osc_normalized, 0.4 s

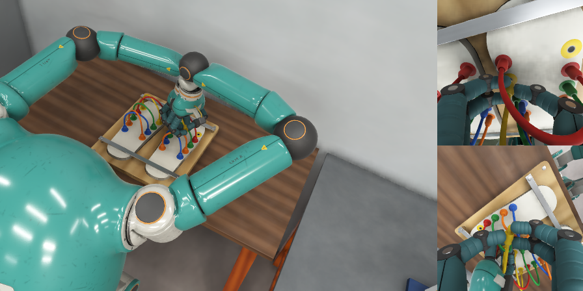R 418 -128 928, 1 1 -100, -84 55 -1, 5, tips 0 -13 129, 12 9 131, -12 9 130. L 492 -51 820, -16 9 -98, -29 -96 -4, 1, tips 0 12 129, 12 -7 131, -12 -6 130. Base. Camera -255 -421 1752, 62 17 -76, 43 -89 15

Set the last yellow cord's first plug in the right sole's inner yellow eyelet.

[0.001, -0.002, -0.001, 0.000, 0.000, 0.000, 1.00, 0.000, 0.000, 0.000, 0.000, 0.000, 0.000, 0.000, 0.000, 0.000, 0.001, -0.006, -0.056, 0.000, 0.000, 0.000, 1.00, 0.000, -0.005, -0.010, 0.000, -0.003, 0.005, 0.000, 0.000, 0.000, 0.000, 0.000, 0.000]
